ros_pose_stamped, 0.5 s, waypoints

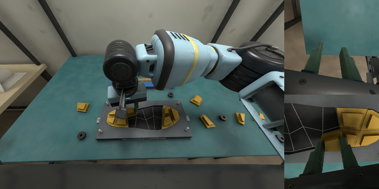R 395 43 62, 0 -1 -100, -21 98 -1, 29. L 317 456 126, -1 0 -100, -17 -99 0, 32. Base. Head 0 52. Camera 210 0 389, 62 0 -78, 0 -100 0
right_pose: {position: {x: 0.3955, y: 0.0432, z: 0.0623}, orientation: {x: -0.104, y: 0.995, z: -0.007, w: 0.000}}
right_gripper: {position: 0.0289}
left_pose: {position: {x: 0.3174, y: 0.4557, z: 0.1263}, orientation: {x: -0.996, y: 0.086, z: 0.006, w: 0.002}}
left_gripper: {position: 0.0316}
base: {forward: 0.0000, left: 0.0000, turn_left: 0.000}
head: {pan: 0.000, tilt: 0.900}

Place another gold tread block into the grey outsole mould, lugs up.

right_pose: {position: {x: 0.3956, y: 0.0411, z: 0.0560}, orientation: {x: -0.109, y: 0.994, z: -0.007, w: 0.000}}
right_gripper: {position: 0.0174}
left_pose: {position: {x: 0.3173, y: 0.4558, z: 0.1263}, orientation: {x: -0.996, y: 0.086, z: 0.006, w: 0.002}}
base: {forward: 0.0001, left: -0.0001, turn_left: 0.000}
